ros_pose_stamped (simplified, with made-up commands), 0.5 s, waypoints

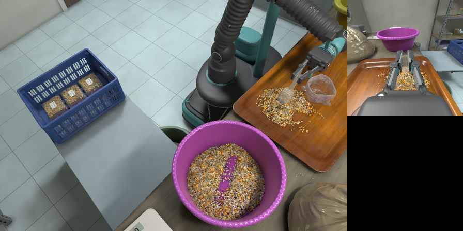R 263 442 917, 100 -10 2, -10 -100 1, 11. Camera 904 594 1613, -33 -43 -84, -69 72 -10
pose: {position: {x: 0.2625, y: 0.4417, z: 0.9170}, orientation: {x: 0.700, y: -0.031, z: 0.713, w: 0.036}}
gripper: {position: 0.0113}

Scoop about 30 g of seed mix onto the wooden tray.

pose: {position: {x: 0.3401, y: 0.4331, z: 0.9670}, orientation: {x: 0.817, y: -0.141, z: 0.554, w: 0.075}}
gripper: {position: 0.0000}
